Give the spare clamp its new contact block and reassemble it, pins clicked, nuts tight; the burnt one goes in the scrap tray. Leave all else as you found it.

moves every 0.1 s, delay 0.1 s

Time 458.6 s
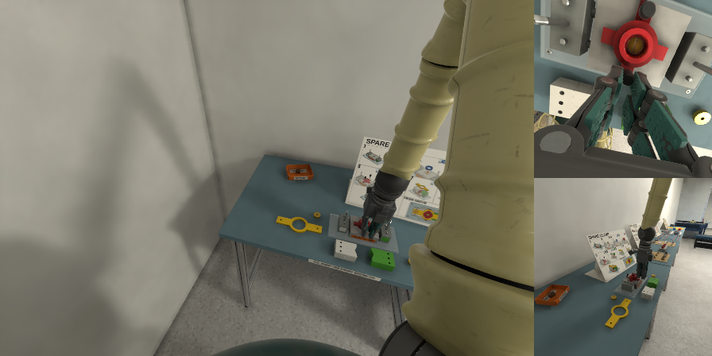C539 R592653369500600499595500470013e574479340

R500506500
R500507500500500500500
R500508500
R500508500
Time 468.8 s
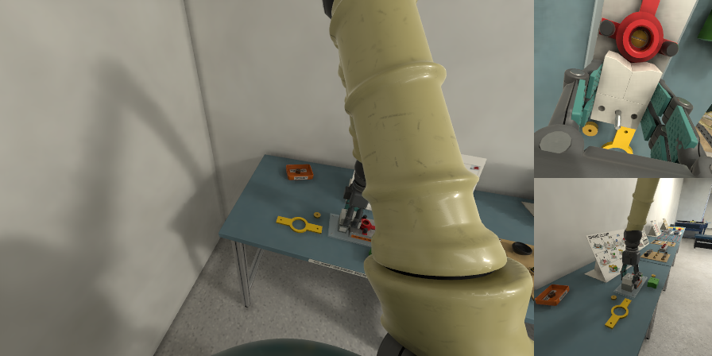C539 R582653385500600500470500405054e535490353

hold
R500499500
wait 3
R500500500500500500512
hold
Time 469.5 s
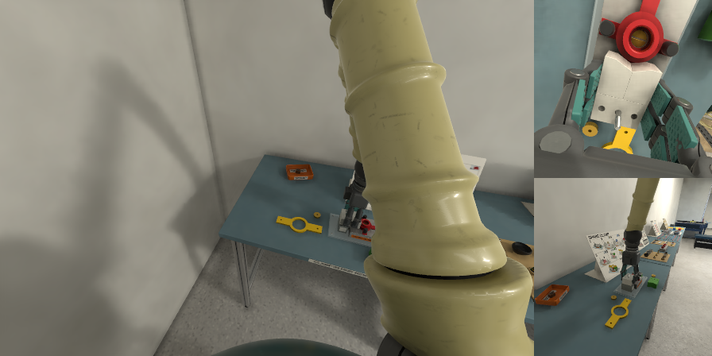C539 R582653385500600500470500405054e535490353

hold
hold
R499498499
R499494499
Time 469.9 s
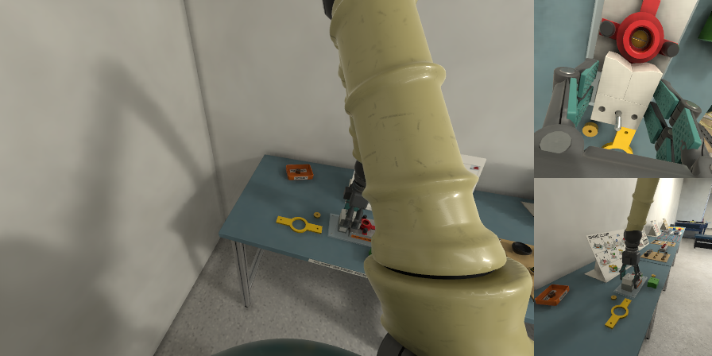C539 R582654385500600500470500405066e535490353

R500489499
R500485500
R501485496
R507488485
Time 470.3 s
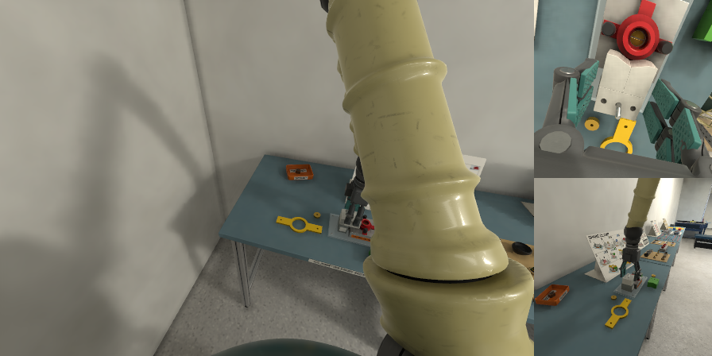C539 R582649385500600500470500405066e532488350

R514492473
R521496463
R523500456
R524504453
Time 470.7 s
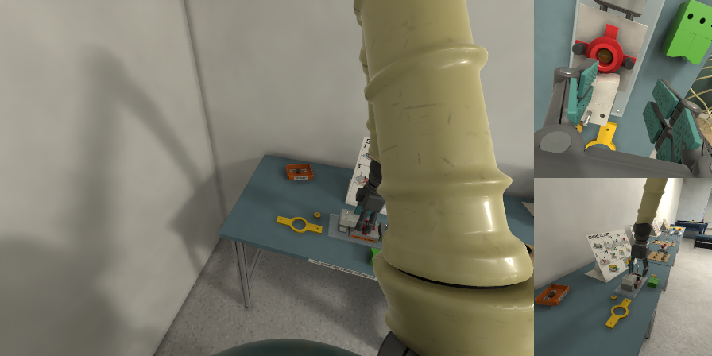C539 R589646372500600500470500405066e540482345

R524507454
R522510458
R518513466
R511513479499501499500
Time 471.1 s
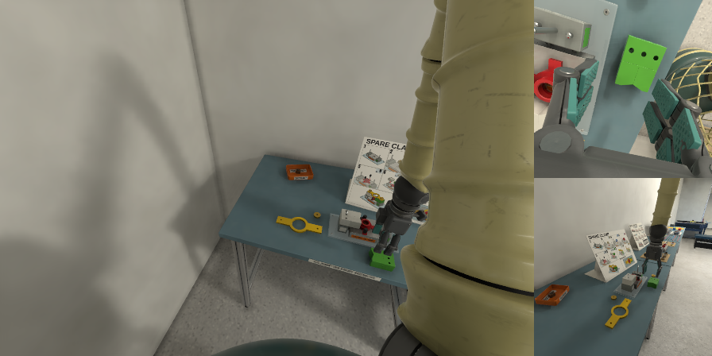C539 R599650354499600500470500405066e565477339

R505510490
R501505497
hold
hold
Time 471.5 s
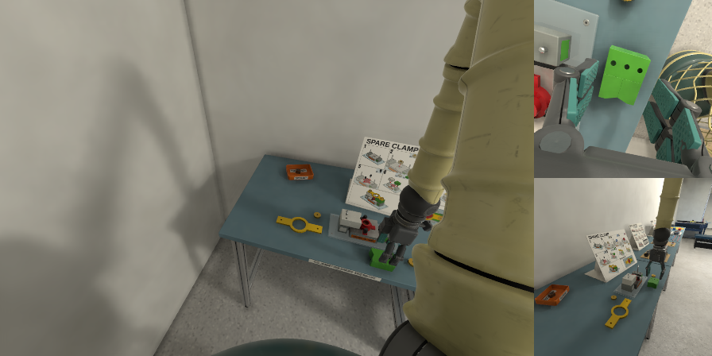C539 R601653349500600500469500405066e577478338

hold
R500508500
R500517501
R501523501
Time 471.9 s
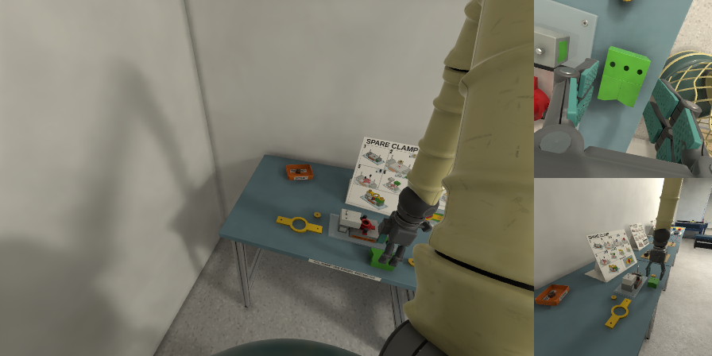C539 R601656350500600499469500405066e579479339

R500524500
R499519499
R499513500
R499506500
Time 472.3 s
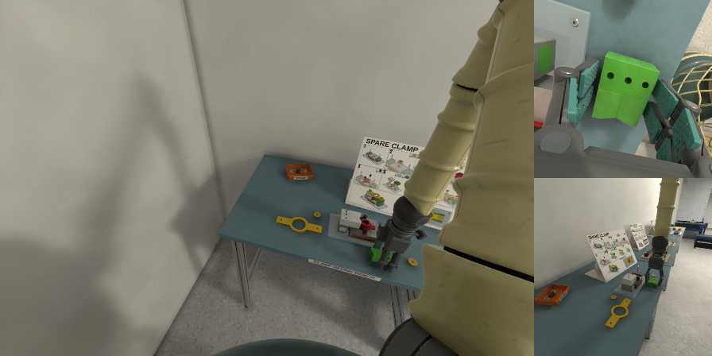C539 R601665349500600499469499405066e592487342

hold
hold
R500499500501500500481
hold
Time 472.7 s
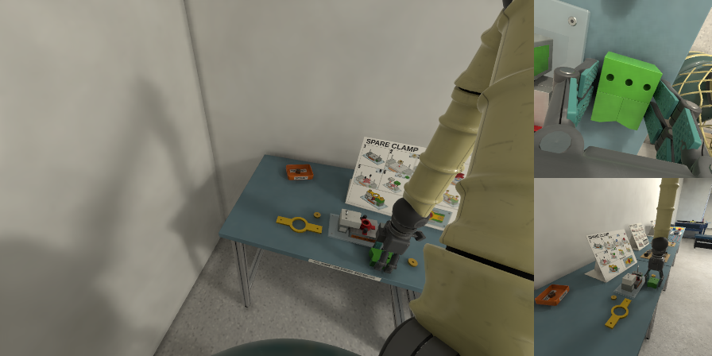C539 R601666350500600499470499405066e595488342

hold
hold
hold
hold
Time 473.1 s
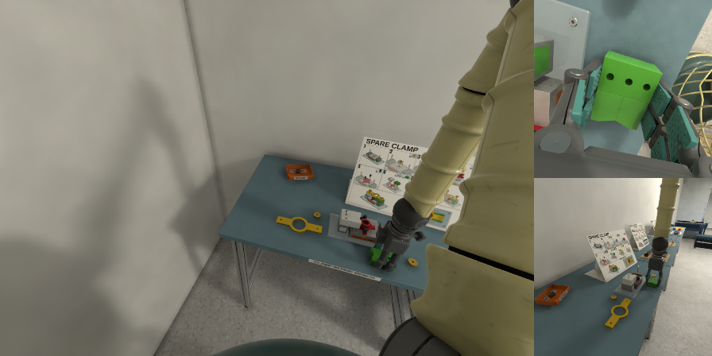C539 R601666350500600500469500405054e596488341

R500500499500500500490
hold
hold
hold
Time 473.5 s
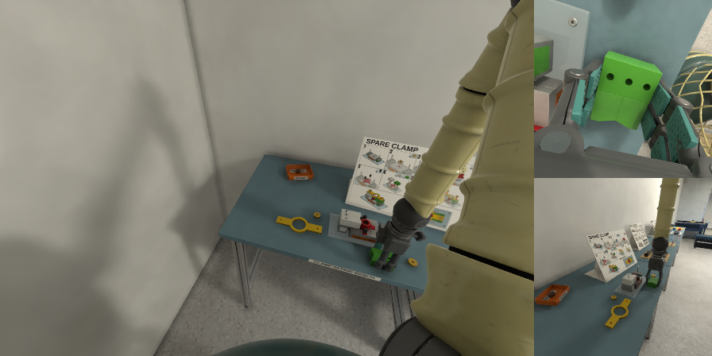C539 R601666350500600500469500405054e597488341

hold
R499496500
R499491500
R500483502
R501475506
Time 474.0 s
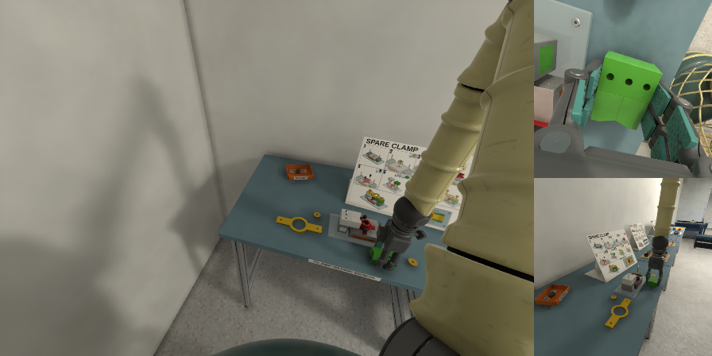C539 R601663350500600500469500405054e594487341

R504466515
R507461524
R509460533499499500500
R510463537
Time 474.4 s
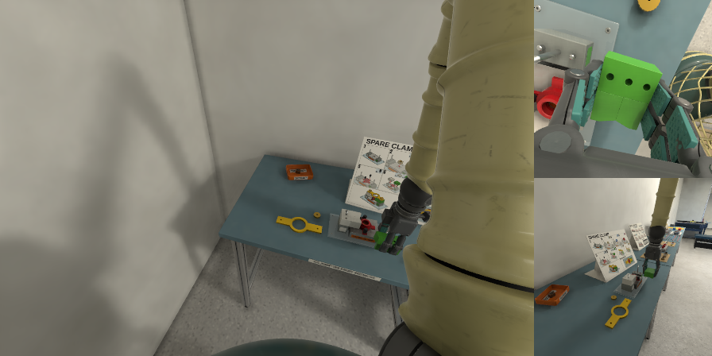C539 R604649358500600500469500405054e570479341

R512470538e460501504
R512478536e480503503
R509490527e492505506
R505500516e500506507
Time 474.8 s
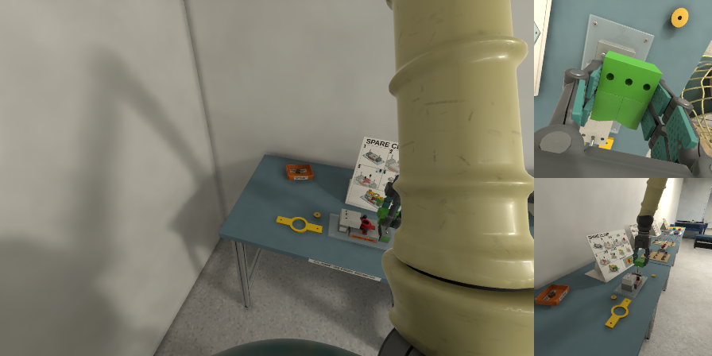C539 R608637374500600499470499405054e550479343

R502504507e504503504
Re503501501
R500499499
hold
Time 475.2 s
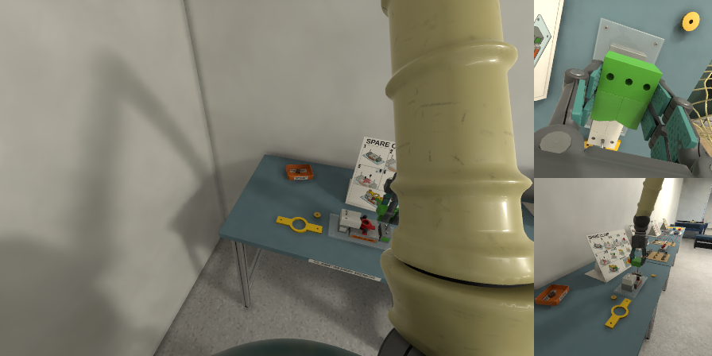C539 R609638376500600500470500405054e549481345

hold
R499502500
R498505500
R499505500
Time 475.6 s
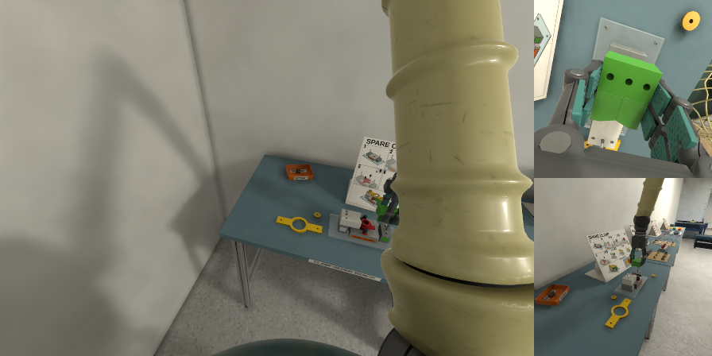C539 R609639376500600500470500405054e550481345

R499504500
R499503500
R499504500
hold
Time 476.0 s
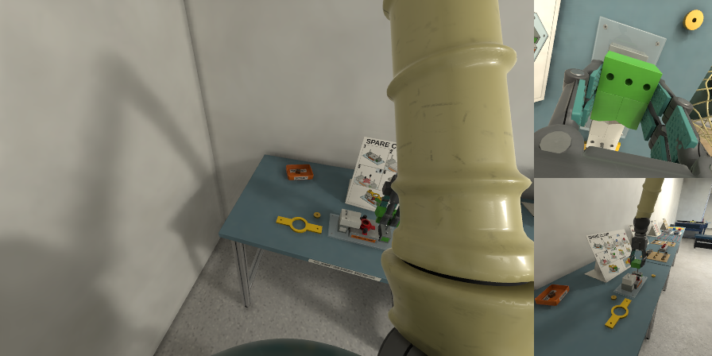C539 R609641377500600500470500405054e551482346

hold
hold
hold
R500505499
R500511499
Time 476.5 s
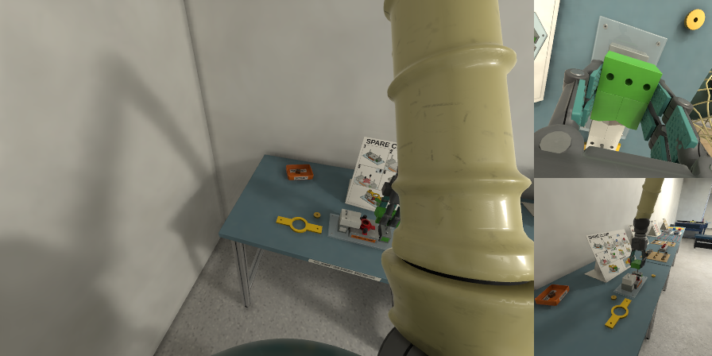C539 R609641377500600500470500405054e552482347

R500516500
R500517500
R500517500
R499512500
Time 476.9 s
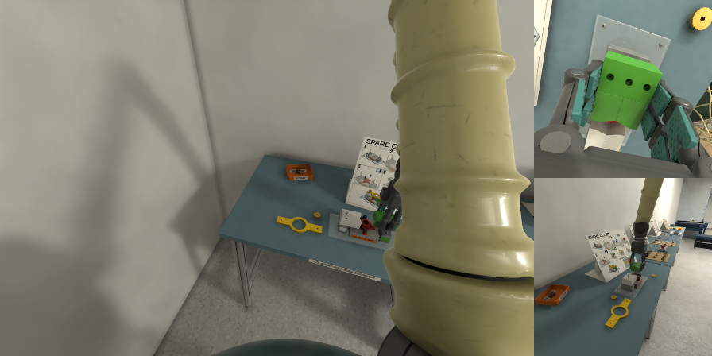C539 R609648376500600499470500405054e556485350

R499508500
R499505499
R499504499
R500504500
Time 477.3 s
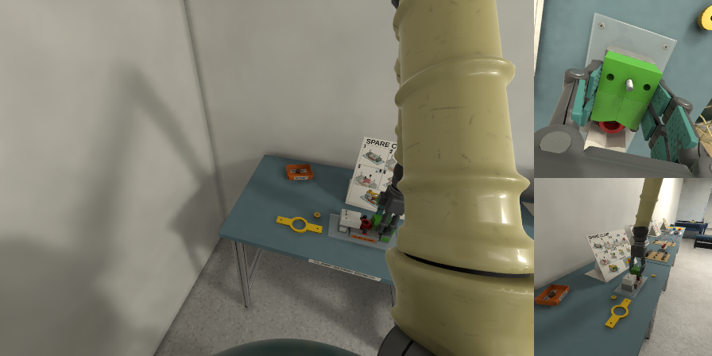C539 R609652377500600500470500405054e560488352

R500503500
R499502500
hold
hold
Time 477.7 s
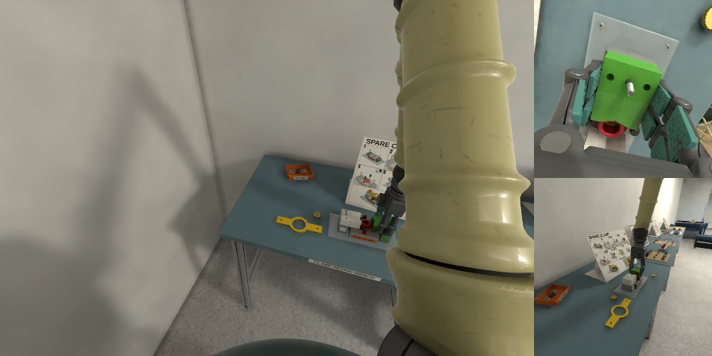C539 R609654377500600500470500405054e561488352

R500500499500500500512
hold
hold
hold
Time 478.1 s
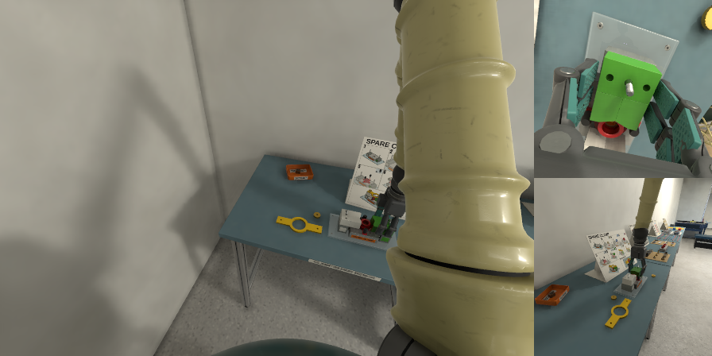C539 R609654376500600499470499405066e561489352

R499498500
R499494500
R500490500
R500486499
R497483500
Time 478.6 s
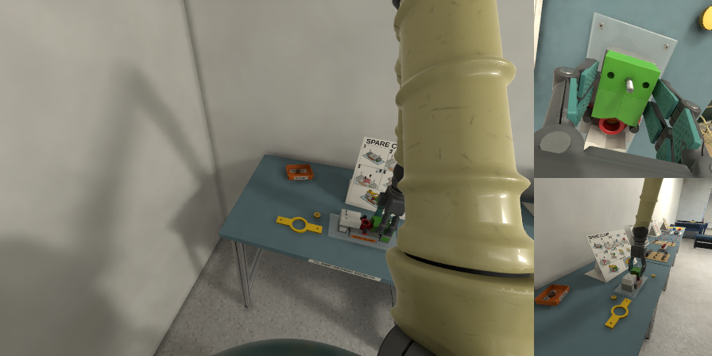C539 R609652376500600500470500405066e559487351

R487484502
R475487504500500500522
R460492506
R450497508
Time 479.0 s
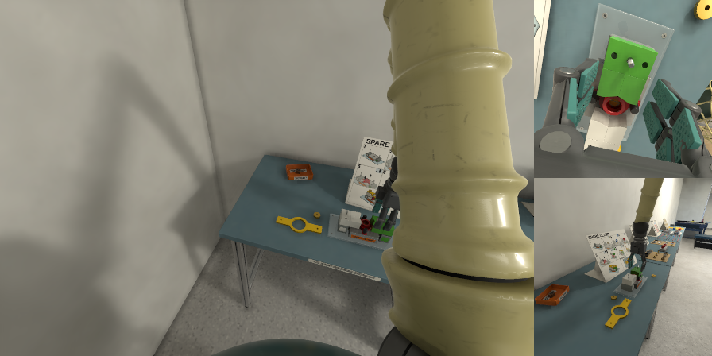C539 R604646377500600500470500405068e551484348

R446501509
R445503510
R446504510
R446506509e456507495
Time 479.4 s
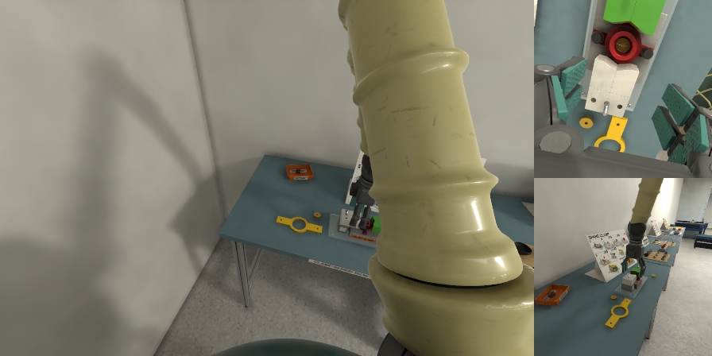C539 R582645381500600500470500405088e533484346

R446508509
R446510509
R447512509
R448514509
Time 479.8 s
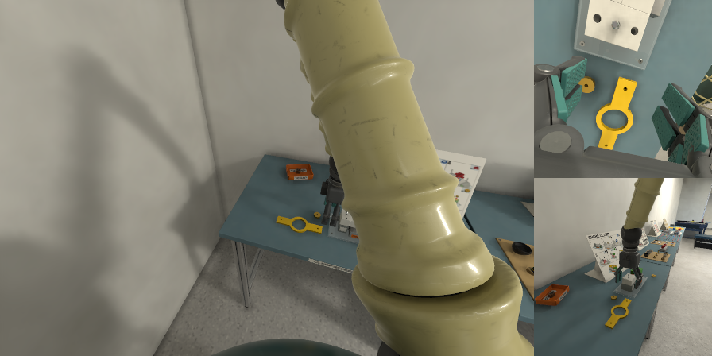C539 R559649385501600499470500405088e514487344

R452517509
R459520507
R473518505
R487514502
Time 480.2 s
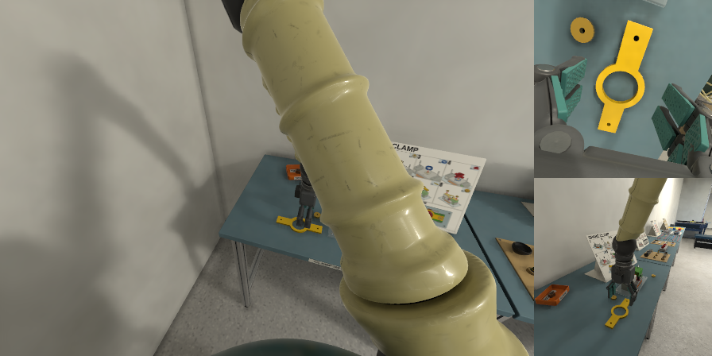C539 R538656389501600499470500405088e500494343

R496508501
hold
hold
hold
